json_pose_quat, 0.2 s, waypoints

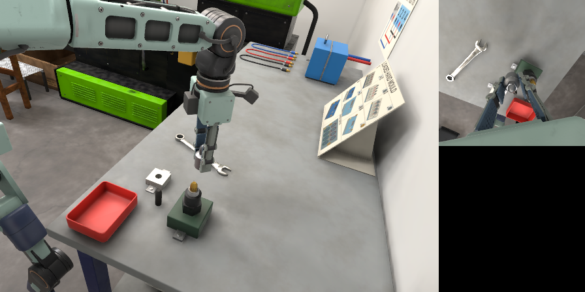R 521 360 998, 0 0 -100, 79 -61 0, 33. Camera 758 -82 1413, -33 73 -60, 85 51 14
{"arm": {"position": [0.521, 0.360, 0.998], "rotation": [0.001, -0.898, -0.439, -0.003], "gripper": 0.033}}

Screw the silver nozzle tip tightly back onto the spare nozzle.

{"arm": {"position": [0.535, 0.321, 1.017], "rotation": [0.000, -0.897, -0.443, 0.001], "gripper": 0.000}}
